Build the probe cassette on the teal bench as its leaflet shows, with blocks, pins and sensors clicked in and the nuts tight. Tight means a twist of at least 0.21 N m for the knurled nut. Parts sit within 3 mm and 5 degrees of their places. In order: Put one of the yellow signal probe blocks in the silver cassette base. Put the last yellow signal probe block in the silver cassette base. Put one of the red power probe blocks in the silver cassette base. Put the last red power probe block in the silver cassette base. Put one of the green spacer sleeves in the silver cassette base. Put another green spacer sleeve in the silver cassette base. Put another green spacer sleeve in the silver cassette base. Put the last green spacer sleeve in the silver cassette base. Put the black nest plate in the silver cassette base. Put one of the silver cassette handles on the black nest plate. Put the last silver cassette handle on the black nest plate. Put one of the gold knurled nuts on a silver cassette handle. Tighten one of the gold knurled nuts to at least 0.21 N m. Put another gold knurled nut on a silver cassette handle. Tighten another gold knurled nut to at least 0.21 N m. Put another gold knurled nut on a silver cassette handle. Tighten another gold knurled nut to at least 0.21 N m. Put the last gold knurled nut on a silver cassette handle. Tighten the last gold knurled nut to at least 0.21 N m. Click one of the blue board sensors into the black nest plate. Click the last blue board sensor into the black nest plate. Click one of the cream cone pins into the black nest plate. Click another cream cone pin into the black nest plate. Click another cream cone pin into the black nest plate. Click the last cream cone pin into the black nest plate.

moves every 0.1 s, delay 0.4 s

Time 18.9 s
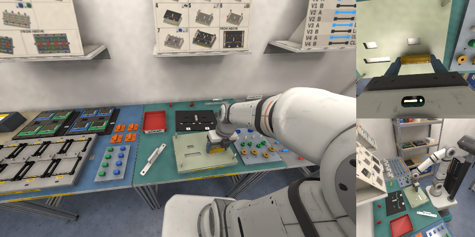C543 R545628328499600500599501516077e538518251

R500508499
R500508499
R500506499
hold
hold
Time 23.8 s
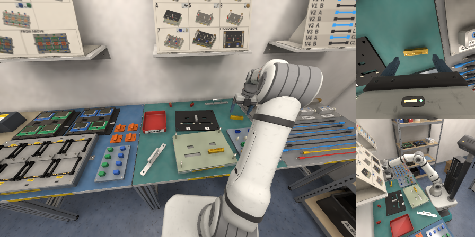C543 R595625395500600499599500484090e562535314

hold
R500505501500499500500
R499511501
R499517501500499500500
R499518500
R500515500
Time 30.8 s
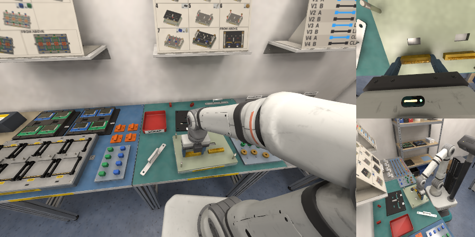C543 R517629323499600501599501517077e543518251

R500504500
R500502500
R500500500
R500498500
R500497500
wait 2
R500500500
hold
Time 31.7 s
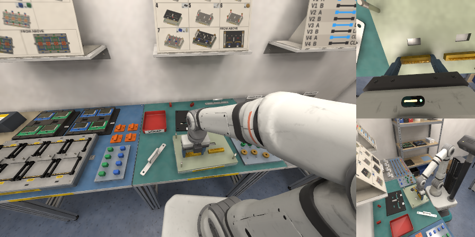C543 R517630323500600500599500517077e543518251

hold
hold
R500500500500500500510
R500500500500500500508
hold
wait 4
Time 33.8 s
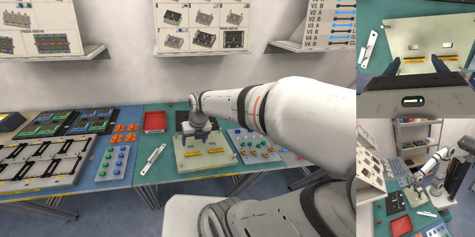C543 R518617333499600501598501520085e542518251

R505506557501487500500
R505505557501487500500
R505505556501487500500
R504506556501487499500
R505506556501488499500
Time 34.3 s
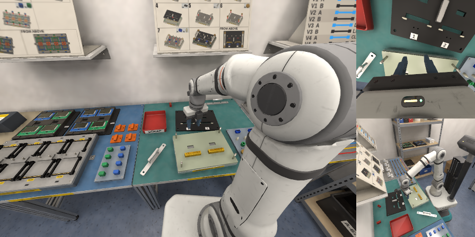C543 R519619359499600499593501538045e536519278

R505505556501488500500
R504505556500487500500
R504505556500487500500
R504505555501488500500
R504505549501491500500
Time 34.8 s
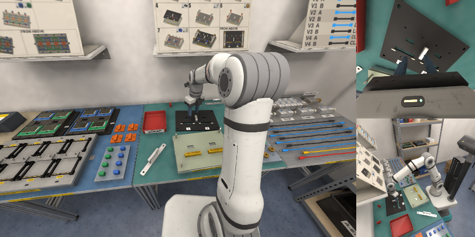C543 R522622392500600499580501560044e533527305

R503505543501493500500
R503505535501496500500
R503505527501498500500
R502504518
R501504510
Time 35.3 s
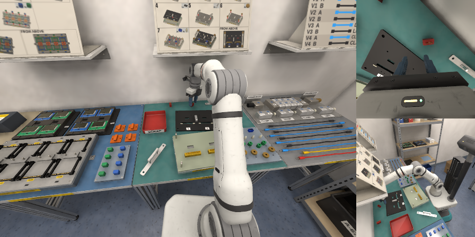C543 R523624420499600499566501575044e533544329

R500502505
hold
hold
hold
hold
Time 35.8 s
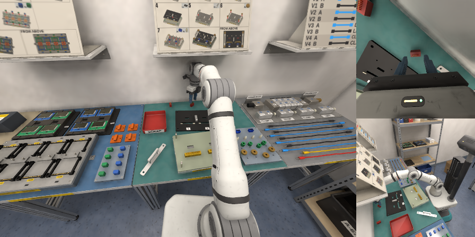C543 R524627431499600499564501577044e533555339

hold
R499505500500502500500
R498512500499503500500
R498517500
R500517500500501500500
R500514499
R500510500
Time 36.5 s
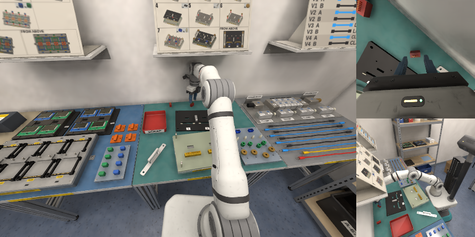C543 R524627431499600500565500576044e533556340

hold
hold
R500499499500500500460
R500500499500500500460
R500500500500500500460
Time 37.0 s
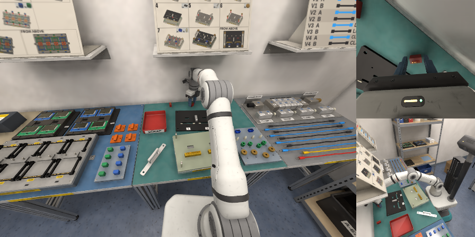C543 R524635431499600499566501575044e532558341

R500500500500500500464
hold
hold
hold
hold
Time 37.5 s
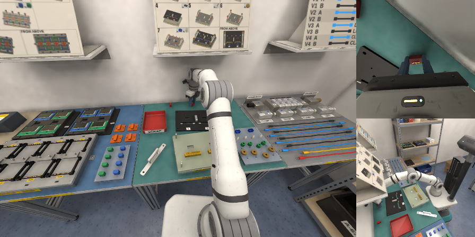C543 R524635431499600499566501575032e532558341

R501493499
R501486496
R503481485500501500500
R505480472500503500500
R508482459500507500500
R510486450499510500500
R511492445499513500500
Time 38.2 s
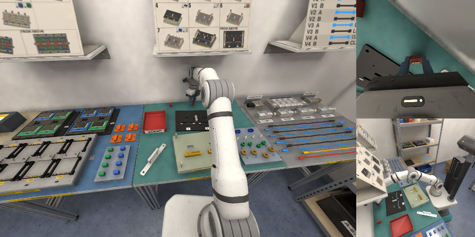C543 R524632430499600499566501575031e533556340

R511495444500514500500
R511497444500514500500
R511498445499514500500
R511498445499514500500
R511498445499514500500
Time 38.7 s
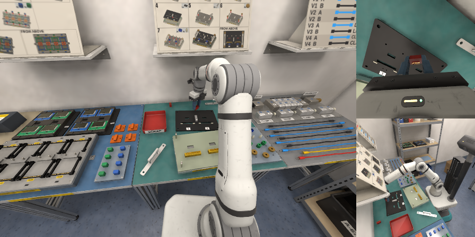C543 R529625406499600500578501562031e535538322

R511498444499513500500
R511498445499513500500
R511498445499514499500
R511498446499513499500
R510499451500511500500
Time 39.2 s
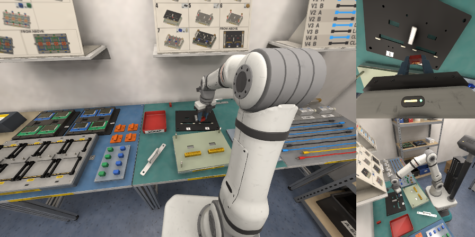C543 R535625379499600500590501543031e538524297

R509499458500508500500
R507499466499504500500
R505500474499502500500
R503503484
R501505493
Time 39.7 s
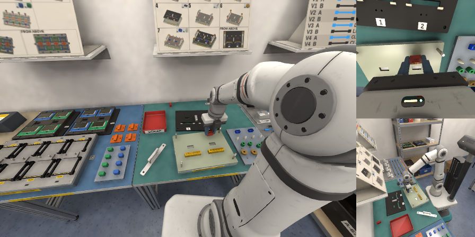C543 R541624351499600500598500521031e539518272

R501504498
hold
hold
hold
hold
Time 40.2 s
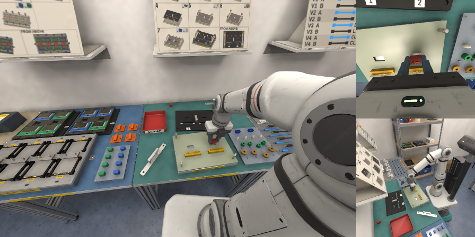C543 R543626339499600500599501516031e539517261

R499502500
R499504501
R499506501
R500506500
R500506499
R500505500
R500505500
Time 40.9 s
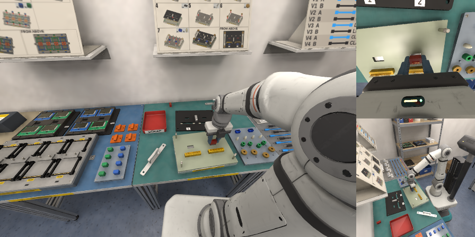C543 R543626339500600499599501516031e539517262

R500505500
R500506500
R500507500
R500508500
R500508500
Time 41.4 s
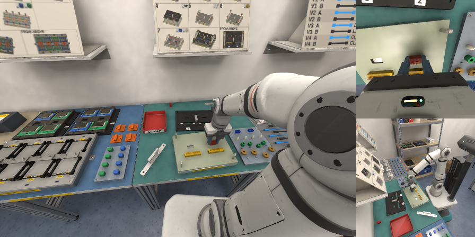C543 R543629339500600500599501516031e539517264

hold
hold
R500503500
R500501500
R500499500
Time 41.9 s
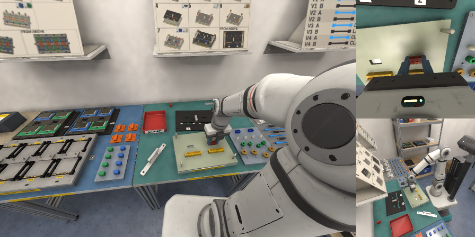C543 R543630339499600500599501516031e539517265

R500498500
hold
hold
hold
R500500500
hold
hold
hold
R500500500500500500510
R500500500500500500508
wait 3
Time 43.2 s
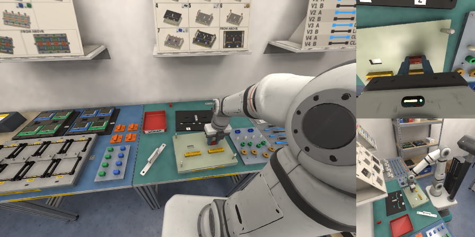C543 R543630339499600499599501516031e539517264

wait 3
R500492500
R499483500
R498474502
R496471506
R489476517
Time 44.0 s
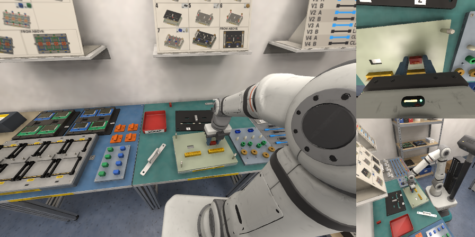C543 R543630339499600499599501516039e539517264

R482485529500500500489
R475496540499499500500
R471503545
R469506547500498501500
R470506548501498501500
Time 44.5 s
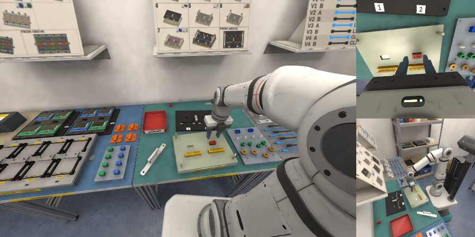C543 R541618342500600500599500516039e539517261

R470506548501498500500
R469506548501498500500
R469506547
R470506547500498501500
R470506548
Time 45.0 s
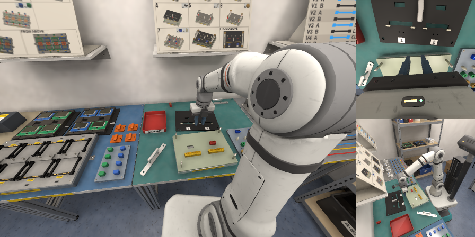C543 R527618363500600499598501519028e537520283

R470506548501498500500
R470506547501498500500
R470506547501498500500
R470506548501498501500
R470506546501498501500
